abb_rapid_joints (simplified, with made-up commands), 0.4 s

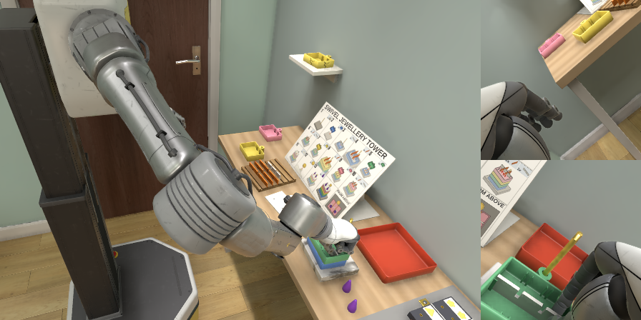R joints 25 79 -73 99 -14 -27 109, 560 -484 881, 16 -1 -99, 98 -8 17, 0, tips 17 42 133, 17 60 135, 7 48 68, -11 47 60. L joints -50 11 -12 134 1 -40 0, 246 310 833, 13 5 -99, -99 5 -13, 104, tips 9 10 133, 25 -112 135, 7 -113 135, -11 -113 131. Torso joints 858. Base. Camera 101 -895 1550, 31 75 -58, 94 -33 6
T_ROB_R: MoveAbsJ [24.6,79.0,-73.2,98.6,-13.7,-27.1,108.9], v10, fine, tool0;
T_ROB_R: g_MoveTo 0.0;
T_ROB_R: Set_thumb [17.2,42.1,133.3];
T_ROB_R: Set_index [17.4,60.3,135.3];
T_ROB_R: Set_middle [7.1,48.4,68.0];
T_ROB_R: Set_ring [-10.7,47.1,60.2];
T_ROB_L: MoveAbsJ [-49.8,10.7,-11.9,133.9,0.5,-39.9,0.3], v10, fine, tool0;
T_ROB_L: g_MoveTo 103.7;
T_ROB_L: Set_thumb [8.8,9.9,133.1];
T_ROB_L: Set_index [24.9,-112.5,134.8];
T_ROB_L: Set_middle [6.5,-112.6,135.3];
T_ROB_L: Set_ring [-11.4,-113.2,131.3];
Set_torso [858.2];
Set_base [0.0,0.0,0.0];

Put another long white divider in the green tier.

T_ROB_R: g_MoveTo 4.8;
T_ROB_R: Set_thumb [16.2,36.1,133.3];
T_ROB_R: Set_index [16.4,65.3,135.3];
T_ROB_R: Set_middle [7.1,47.6,77.4];
T_ROB_R: Set_ring [-10.6,45.5,67.1];
Set_base [0.1,0.0,0.0];
